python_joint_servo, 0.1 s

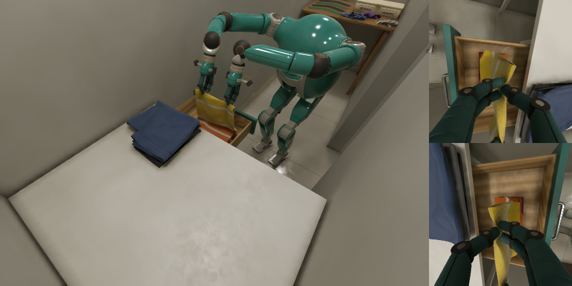R joints 119 51 -76 70 -91 80 30, 684 -138 909, 26 6 -96, -93 -27 -26, 0, tips 0 -9 145, 12 4 146, -12 4 146. L joints 123 33 -76 66 -98 90 76, 641 7 910, 25 7 -97, 93 26 26, 0, tips 0 9 144, 12 -3 146, -12 -4 145. Torso joints 367. Base. Camera 1181 544 1490, -42 -50 -76, -78 63 2
right.servo_j([2.069, 0.895, -1.333, 1.219, -1.584, 1.400, 0.517])
right.gripper.move(0.000)
right.move_thumb(0.000, -0.009, 0.145)
right.move_index(0.012, 0.004, 0.146)
right.move_middle(-0.012, 0.004, 0.146)
left.servo_j([2.149, 0.569, -1.321, 1.155, -1.705, 1.570, 1.329])
left.gripper.move(0.000)
left.move_thumb(0.000, 0.009, 0.144)
left.move_index(0.012, -0.003, 0.146)
left.move_middle(-0.012, -0.004, 0.145)
torso.move(0.367)
base.move(0.000, 0.000, 0.000)

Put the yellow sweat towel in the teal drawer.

right.servo_j([2.062, 0.876, -1.337, 1.189, -1.597, 1.384, 0.513])
right.move_thumb(0.000, 0.018, 0.129)
right.move_index(0.012, -0.017, 0.134)
right.move_middle(-0.012, -0.017, 0.134)
left.servo_j([2.138, 0.559, -1.325, 1.119, -1.712, 1.553, 1.293])
left.move_thumb(0.000, -0.017, 0.129)
left.move_index(0.012, 0.019, 0.134)
left.move_middle(-0.012, 0.013, 0.135)
